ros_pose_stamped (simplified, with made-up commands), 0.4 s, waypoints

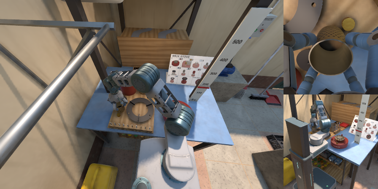R 419 414 100, 0 0 -100, 2 100 0, 77, tips 0 -47 158, 49 0 157, 0 49 157, -49 0 157. Base. Head 7 53. Camera 14 172 794, 60 7 -79, 12 -99 0
pose: {position: {x: 0.4190, y: 0.4143, z: 0.1002}, orientation: {x: -0.011, y: -1.000, z: 0.001, w: 0.001}}
gripper: {position: 0.0775}
thumb: {thumb_x: 0.0000, thumb_y: -0.0475, thumb_z: 0.1575}
index: {index_x: 0.0485, index_y: 0.0000, index_z: 0.1573}
middle: {middle_x: 0.0000, middle_y: 0.0490, middle_z: 0.1574}
ring: {ring_x: -0.0488, ring_y: 0.0000, ring_z: 0.1573}
base: {forward: 0.0000, left: 0.0000, turn_left: 0.000}
head: {pan: 0.121, tilt: 0.919}

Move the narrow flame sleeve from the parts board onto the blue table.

pose: {position: {x: 0.4190, y: 0.4145, z: 0.1062}, orientation: {x: -0.011, y: -1.000, z: 0.001, w: 0.001}}
gripper: {position: 0.0590}
thumb: {thumb_x: 0.0000, thumb_y: -0.0341, thumb_z: 0.1546}
index: {index_x: 0.0288, index_y: 0.0000, index_z: 0.1529}
middle: {middle_x: 0.0000, middle_y: 0.0287, middle_z: 0.1528}
ring: {ring_x: -0.0284, ring_y: 0.0000, ring_z: 0.1527}
